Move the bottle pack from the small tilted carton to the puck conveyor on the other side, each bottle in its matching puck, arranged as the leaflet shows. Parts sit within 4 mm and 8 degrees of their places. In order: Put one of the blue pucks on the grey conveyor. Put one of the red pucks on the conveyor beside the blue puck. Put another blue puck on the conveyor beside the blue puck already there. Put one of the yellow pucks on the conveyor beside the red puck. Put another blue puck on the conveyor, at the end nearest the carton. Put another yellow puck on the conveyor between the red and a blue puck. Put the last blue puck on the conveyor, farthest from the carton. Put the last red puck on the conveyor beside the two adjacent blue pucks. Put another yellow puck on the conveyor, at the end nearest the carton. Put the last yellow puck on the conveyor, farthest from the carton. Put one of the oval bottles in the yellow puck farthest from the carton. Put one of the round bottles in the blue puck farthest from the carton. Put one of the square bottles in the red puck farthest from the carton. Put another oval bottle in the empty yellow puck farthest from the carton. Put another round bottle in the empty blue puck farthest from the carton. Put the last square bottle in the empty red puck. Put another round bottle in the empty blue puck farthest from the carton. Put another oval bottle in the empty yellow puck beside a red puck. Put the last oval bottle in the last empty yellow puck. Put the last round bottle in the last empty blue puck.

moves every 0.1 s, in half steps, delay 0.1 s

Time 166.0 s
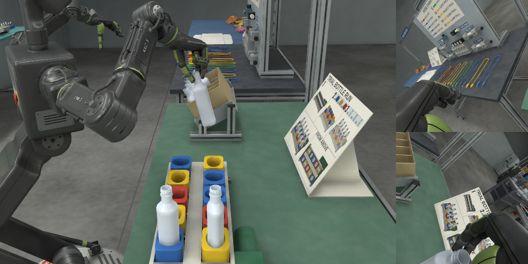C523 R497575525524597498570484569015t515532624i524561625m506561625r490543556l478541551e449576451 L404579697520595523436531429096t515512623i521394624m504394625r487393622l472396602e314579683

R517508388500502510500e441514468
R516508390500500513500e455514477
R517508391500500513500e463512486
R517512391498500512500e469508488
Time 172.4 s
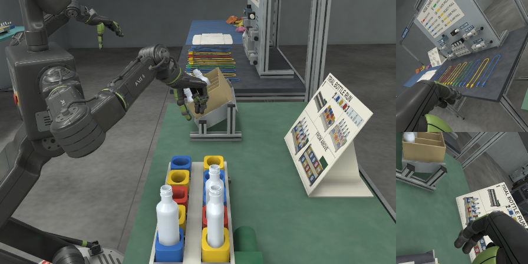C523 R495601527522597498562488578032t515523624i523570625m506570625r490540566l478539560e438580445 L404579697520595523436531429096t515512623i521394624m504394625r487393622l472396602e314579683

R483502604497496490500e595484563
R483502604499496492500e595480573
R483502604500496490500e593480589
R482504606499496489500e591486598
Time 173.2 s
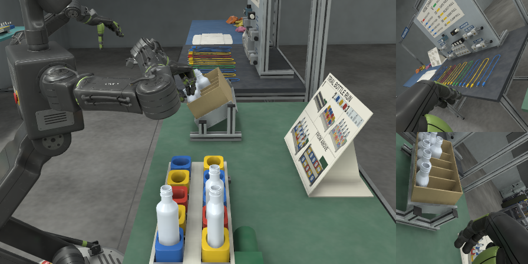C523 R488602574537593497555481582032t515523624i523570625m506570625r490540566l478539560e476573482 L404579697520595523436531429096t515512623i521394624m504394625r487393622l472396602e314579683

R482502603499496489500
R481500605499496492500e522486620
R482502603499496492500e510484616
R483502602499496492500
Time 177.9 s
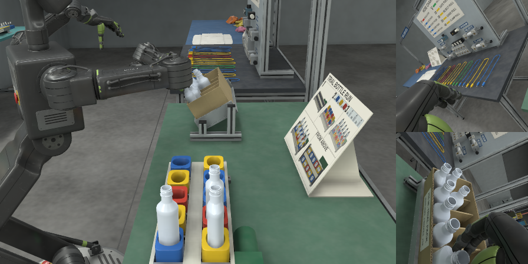C523 R484611629550586497546476585016t515530624i524561625m506560625r490540559l479540554e482573540 L405579697520595523436531429096t515512623i521394624m504394625r487393622l472396602e314579683

R450412496e483450525
R458424482499500502500e488456508
R471442462499500504500r499501499l500501498e496468489
R488468432501500506500e510482452
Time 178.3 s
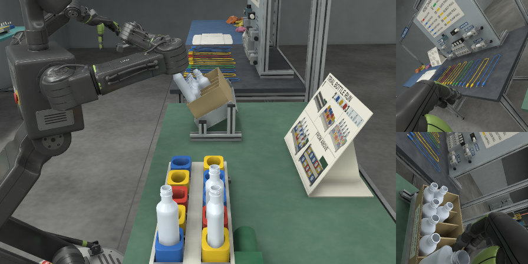C523 R474593628550587497546476585016t515530624i524561625m506560625r490541558l479541552e479563543 L404579697520595523436531429096t515512623i521394624m504394625r487393622l472396602e314579683

R500486403501500508500e521498419
R506494390501500511500r500501499
R509498389500500513500
R507502391499500514500
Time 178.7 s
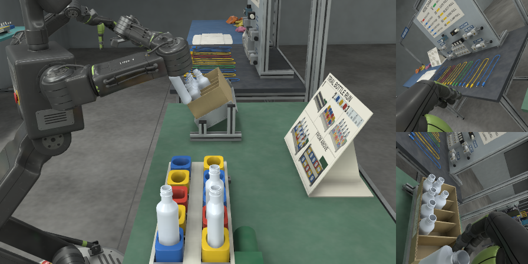C523 R473588610545589498547478585016t515530624i524561625m506560625r490542557l478542551e483562527 L405579697520595523436531429096t515512623i521394624m504394625r487393622l472396602e314579683

R507502391499500514500
R509500389499500514500
R510500391500500516500
R510500391499500517500e461518372
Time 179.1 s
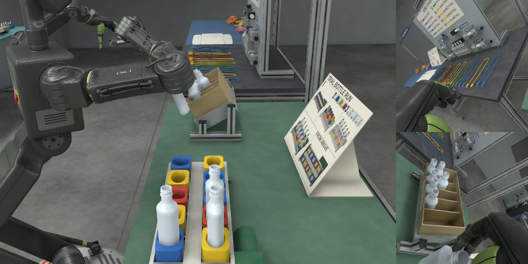C523 R474589587536593498549483585016t515530624i524561625m506560625r490542556l478542551e483567502 L404579697520595523436531429096t515512623i521394624m504394625r487393622l472396602e314579683

R510500391499500517500
R507500391500500516500
R507500391499500514500
R509500392498500516500
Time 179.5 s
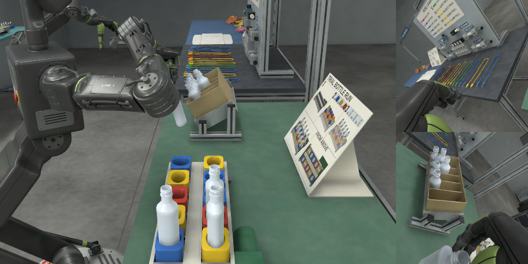C523 R475589563524597499551488585016t515530624i524561625m506560625r490542556l478542551e472572474 L404579697520595523436531429096t515512623i521394624m504394625r487393622l472396602e313579683

R512500392499500517500
R512500392500500516500
R511500393499500514500
R511500393500500513500
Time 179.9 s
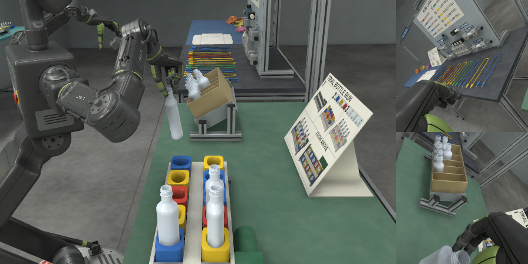C523 R477590539513599499551494586016t515530624i524561625m506560625r490542556l478542551e449576451 L404579697520595523436531429096t515512623i521394624m504394625r487393622l472396602e313579683

R511500393500500513500e405514455
R509500392498500512500e418516471
R511500393498500512500e431512478
R511502393e439512487
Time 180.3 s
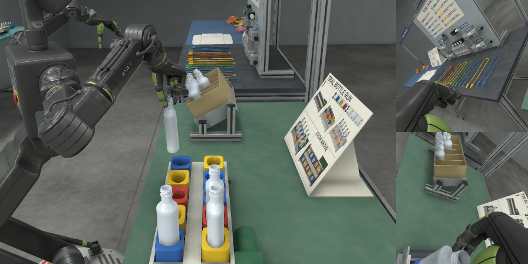C523 R478590516504600500551498586016t515530624i524561625m506560625r490542556l478542551e428579442 L404579697520595523436531429096t515512623i521394624m504394625r487393622l472396602e314579683

R509502395499500504500
R508500394
R508500394
R508502394
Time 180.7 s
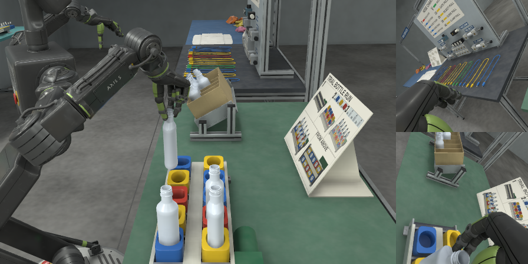C523 R479590492500600501551499586016t515530624i524561625m506560625r490542556l478542551e415582439 L404579697520595523436531429096t515512623i521394624m504394625r487393622l472396602e314579683

R511502393e483508499
R509500395e497506500
R510502398
R509508402
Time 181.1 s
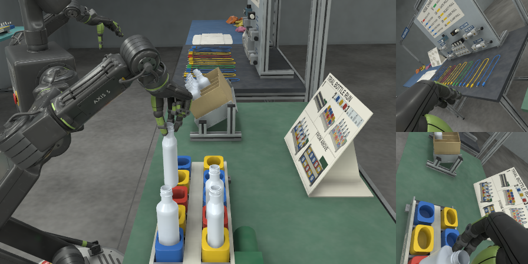C523 R480591469500600501551499586016t515530624i524561625m506560625r490542556l478542551e410583439 L404579697520595523436531429096t515512623i521394624m504394625r487393622l472396602e314579683

R507516414496500502500
R506522444
R506524474
R505514494
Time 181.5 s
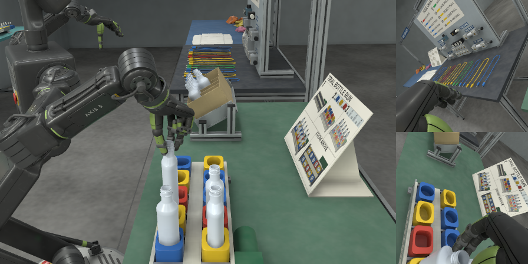C523 R481594450500600500551500586016t515530624i524561625m506560625r490542556l478542551e410583439 L404579696520595523436531429096t515512623i521394624m504394625r487393622l472396602e314579683

hold
hold
R500498503
R500500503
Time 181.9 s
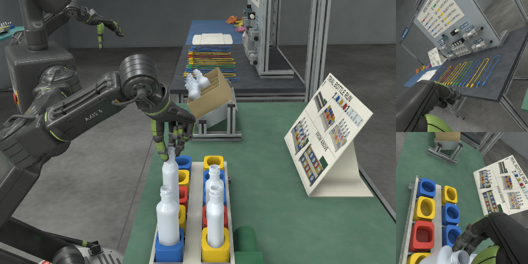C523 R481596449500600500551501586016t515530624i524561625m506560625r490542556l478542551e409583439 L404579697520595523436531429096t515512623i521394624m504394625r487393622l472396602e314579683

R501510508501500498500
R500520513501498498500
R500526510
R502528504
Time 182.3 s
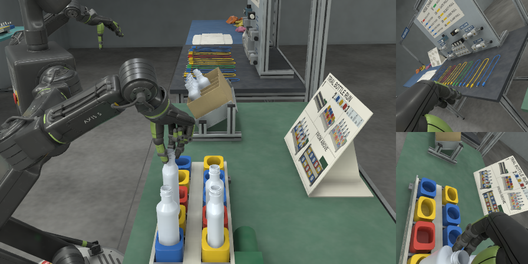C523 R481599450501600500551500586016t515530624i524561625m506560625r490542556l478542551e408584439 L404579697520595523436531429096t515512623i521394624m504394625r487393622l472396602e314579683

R503532502
R502534501
R500528503501500498500
R500520503
